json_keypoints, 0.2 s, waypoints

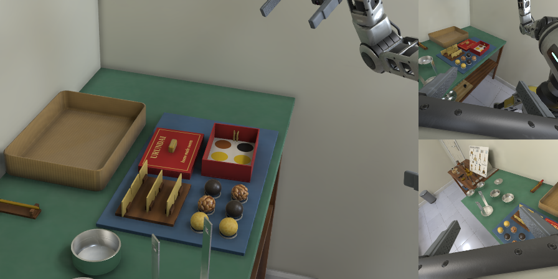R 344 -378 446, 72 49 -49, 50 -86 -12, 110. L 271 91 385, 6 -91 -41, -100 -3 -8, 110. Base. Camera 793 704 878, -23 -82 -53, -97 24 5
{"right": {"points": [257.7, -436.7, 504.9, 312.1, -322.4, 453.8, 376.8, -434.1, 438.4]}, "left": {"points": [264.0, 200.2, 434.4, 206.6, 89.1, 379.9, 336.0, 92.9, 390.6]}, "base": [0.0, 0.0, 0.000]}

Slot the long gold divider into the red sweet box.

{"right": {"points": [258.9, -435.7, 505.1, 313.3, -321.5, 453.9, 378.0, -433.2, 438.5]}, "left": {"points": [263.9, 201.3, 434.4, 206.4, 90.1, 379.9, 335.9, 93.9, 390.5]}, "base": [17.7, 0.9, 0.094]}
